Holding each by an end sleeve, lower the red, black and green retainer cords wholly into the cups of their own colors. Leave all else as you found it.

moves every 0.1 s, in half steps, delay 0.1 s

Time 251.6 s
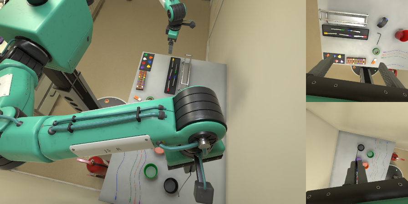C563 R524616258509596475402504482004e426585272 L529693440500600500472500404110e492641526

hold
hold
hold
hold
R500502502
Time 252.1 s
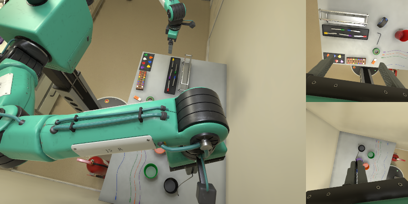C563 R524617258510596474402505482004e427585273 L529693440500600500472500404110e492641526

hold
hold
hold
hold
R496498503
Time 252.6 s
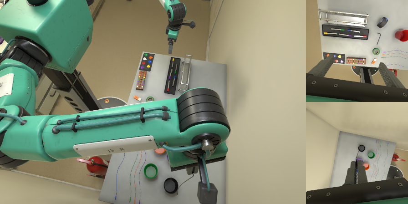C563 R524617258510596474402505481004e427585273 L529693440500600500472500404110e492641526

hold
hold
hold
hold
hold
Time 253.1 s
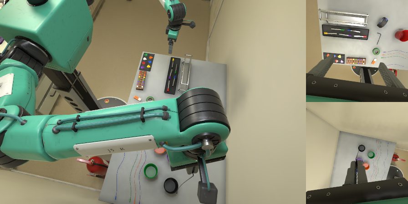C563 R524617258510596474402505482004e427585273 L529693440500600500472500404110e492641526

hold
hold
hold
hold
hold
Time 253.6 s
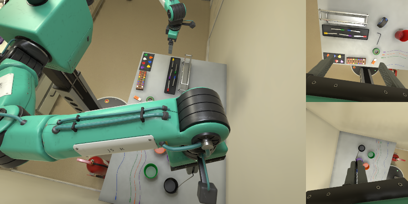C563 R524617258510596474402505482004e427585273 L529693440500600500472500404110e492641526

hold
hold
hold
hold
hold
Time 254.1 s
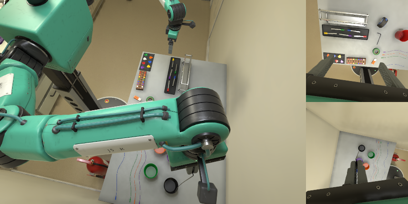C563 R524617258510596474402505482004e427585273 L529693440500600500472500404110e492641526

hold
hold
hold
hold
hold
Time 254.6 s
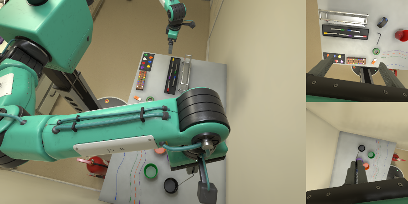C563 R524617258510596474402505482004e427585273 L529693440500600500472500404110e492641526

hold
hold
hold
hold
hold
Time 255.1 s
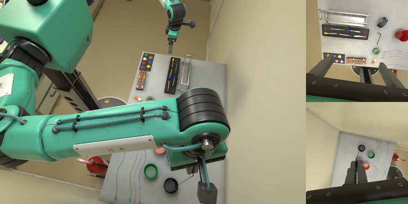C563 R524617258510596474402505482004e427585273 L529693440500600500472500404110e492641526

hold
hold
hold
hold
hold
